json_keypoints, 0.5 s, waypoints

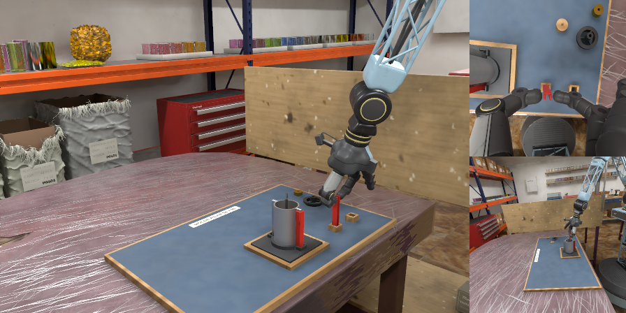R 653 48 103, 30 -8 -95, -7 -100 6, 18, tips 0 -22 158, 30 125 157, 0 19 160, -30 125 156. Base. Camera 200 962 523, 63 -72 -29, -76 -65 -3
{"arm": {"points": [616.9, 57.7, 217.0, 654.4, 67.4, 101.8, 651.7, 29.6, 104.0], "thumb": [0.0, -21.9, 157.7], "index": [30.3, 124.7, 156.7], "middle": [0.0, 19.3, 159.9], "ring": [-30.3, 125.1, 156.4]}, "base": [0.0, 0.0, 0.000]}

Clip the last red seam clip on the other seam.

{"arm": {"points": [616.9, 57.9, 208.6, 653.9, 58.6, 94.0, 652.4, 38.7, 95.1], "thumb": [0.0, -16.7, 157.9], "index": [30.3, 124.7, 156.6], "middle": [0.0, 12.4, 158.5], "ring": [-30.3, 124.0, 157.5]}, "base": [0.1, 0.0, 0.000]}
